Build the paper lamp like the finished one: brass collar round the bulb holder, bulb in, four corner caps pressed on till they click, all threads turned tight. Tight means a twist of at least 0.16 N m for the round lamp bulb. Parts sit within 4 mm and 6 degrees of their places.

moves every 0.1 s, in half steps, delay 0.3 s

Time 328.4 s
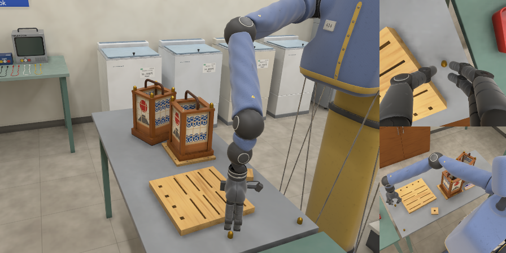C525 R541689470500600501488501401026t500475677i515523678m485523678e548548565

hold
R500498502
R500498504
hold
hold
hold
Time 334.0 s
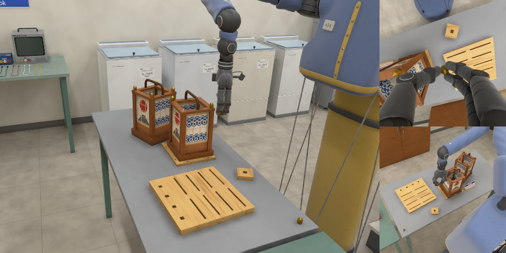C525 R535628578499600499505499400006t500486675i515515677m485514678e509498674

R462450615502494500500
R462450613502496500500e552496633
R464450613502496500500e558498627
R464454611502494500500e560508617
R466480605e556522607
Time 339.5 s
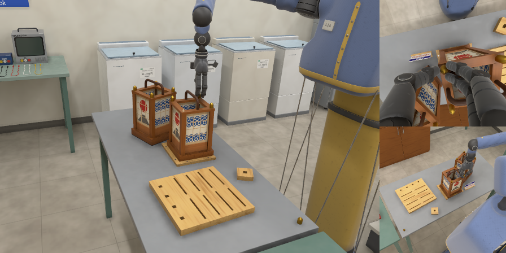C525 R514634640500600500515500401012t500482676i515517677m485517677e529507738

R504482490516500502500
R504480486518500504500
R506482482518500502500
R506484478516500502500
R506488478516500502500
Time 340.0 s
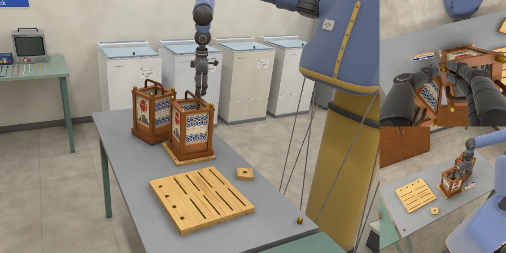C525 R514632639499600508514508401015t500480676i515518678m485518678e526503732

R506494480514500502500
R506498484510500502500
R504500492
R504502498502500500500
R504504500
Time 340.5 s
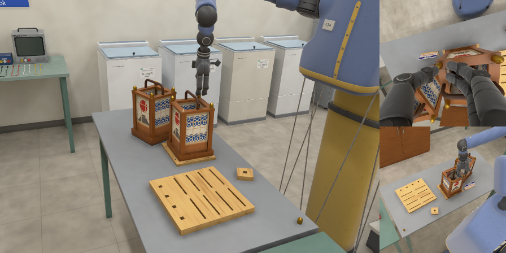C525 R515629634497598521514521403016t500480676i515518678m485518678e518498714

R502506498
R502508498
R504508498
R504512498t500500501
R502514500
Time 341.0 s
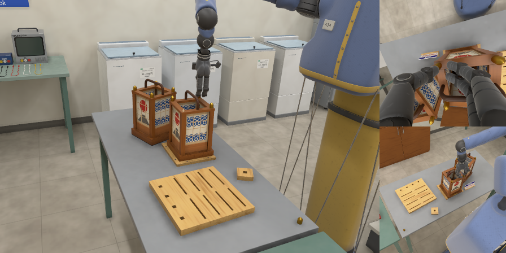C525 R515631634497597522514523404015t500480676i515518678m485518678e516498710

R502518500e500508506
R504518500
Rt500499502
R504518502
hold
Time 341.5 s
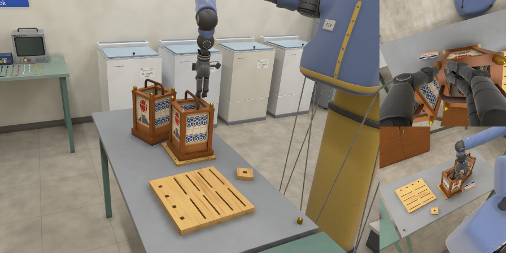C525 R515631633496597523514524404015t500481675i515518678m485518678e516498709

hold
Rt500498503
R506508502
R506494502
R504472502t500493502i500505500m500506500e512480520
R504448500t500492501e518444514
R510424492t500496499e520434508
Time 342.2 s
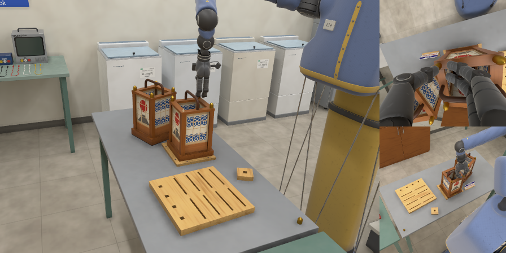C525 R515631633496597524514524404016t500480677i515518678m485518678e516498708

R520408480498498500500t500500498e520440506
R535428455498492500500
R551478425498488498500t500501499
R562520405498486498500
R564536397496484498500e468514397
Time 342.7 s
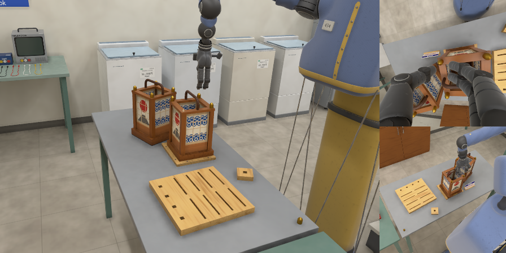C525 R516617632496598522515522404027t500474677i515523678m485523678e520485710

R566536397494484498500e474514396
R570534401494484498500e478520394
R572534403494484498500e482526394
R570532401494484498500
R568534401494484498500
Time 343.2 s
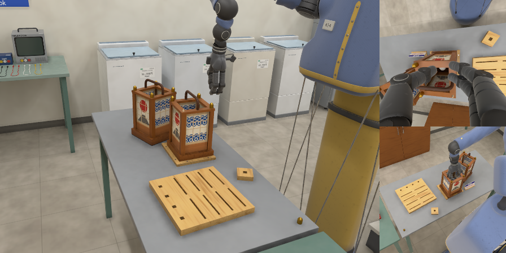C525 R531619608494598518527519406026t500475676i515523678m485524678e513484685

R566536401494484498500e496536390
R566536399494484498500e500534392
R566534399494484498500e506536392
R568534401494484498500e510538396
R566534401494484498500e516538396
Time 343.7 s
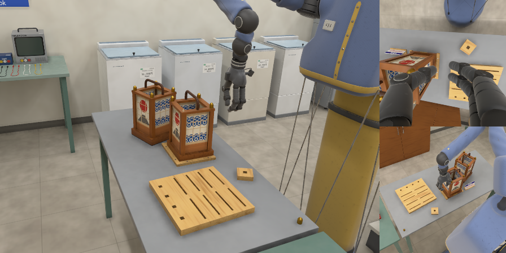C525 R548629582494599514541515410026t500475676i515523678m485524678e510491652

R566534401494484496500e520542400
R566532399494484498500e522540404
R566534399494484498500e528542404
R566534401496484498500e530542408
R568534401496484496500e536540409
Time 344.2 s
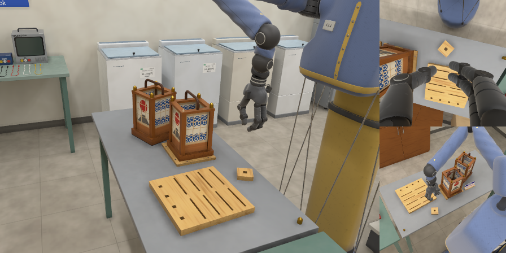C525 R565639555494599509554511417026t500475676i515523678m485524678e514499622

R568534399494484496500e539538413
R566534401494484498500e541540417
R562532405494486498500e543542423
R562532407496486498500e539558433
R564534405496484498500e545562431
